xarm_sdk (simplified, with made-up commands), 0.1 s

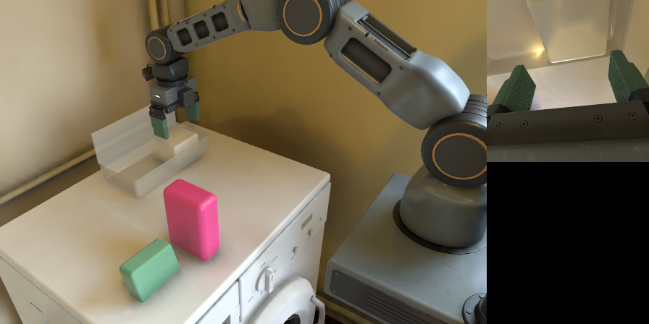R 647 42 110, 0 0 -100, -1 -100 0, 92. Camera 4 655 582, 49 -67 -55, -81 -59 -1
arm.set_servo_cartesian([647.4, 41.6, 109.7, 179.8, 0.0, -0.4])
arm.set_gripper_position(836)

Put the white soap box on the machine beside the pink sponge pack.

arm.set_servo_cartesian([658.9, 31.2, 103.5, 179.7, -0.3, -0.5])
